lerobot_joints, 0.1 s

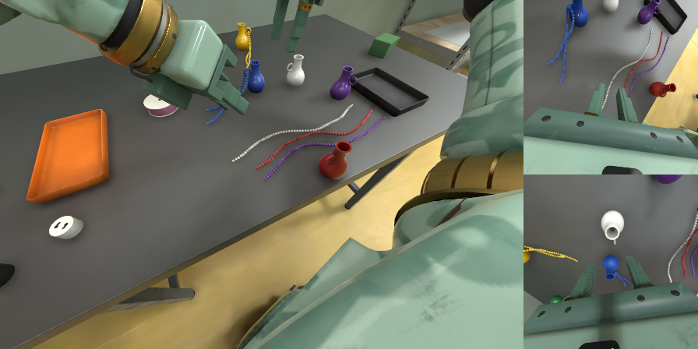R joints 151 62 -106 86 153 -119 -15, 606 -382 110, 11 19 -98, -98 17 -7, 54. L joints 125 5 -74 99 -108 82 2, 486 -162 106, 4 -60 -80, -95 -26 15, 22. Torso joints 60. Camera 269 -45 270, 43 -35 -83, -63 -78 0
{"right_j1.pos": 151.5, "right_j2.pos": 62.1, "right_j3.pos": -106.4, "right_j4.pos": 85.9, "right_j5.pos": 152.7, "right_j6.pos": -118.6, "right_j7.pos": -15.5, "right_grip.pos": 49, "left_j1.pos": 125.4, "left_j2.pos": 4.9, "left_j3.pos": -73.7, "left_j4.pos": 99.1, "left_j5.pos": -107.9, "left_j6.pos": 81.7, "left_j7.pos": 2.5, "left_grip.pos": 20, "t1.pos": 60.5}

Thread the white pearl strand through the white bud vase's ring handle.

{"right_j1.pos": 154.8, "right_j2.pos": 60.5, "right_j3.pos": -110.5, "right_j4.pos": 86.4, "right_j5.pos": 152.8, "right_j6.pos": -124.2, "right_j7.pos": -15.8, "right_grip.pos": 49, "left_j1.pos": 125.4, "left_j2.pos": -3.0, "left_j3.pos": -77.6, "left_j4.pos": 93.1, "left_j5.pos": -109.7, "left_j6.pos": 79.8, "left_j7.pos": -2.5, "left_grip.pos": 20, "t1.pos": 59.8}
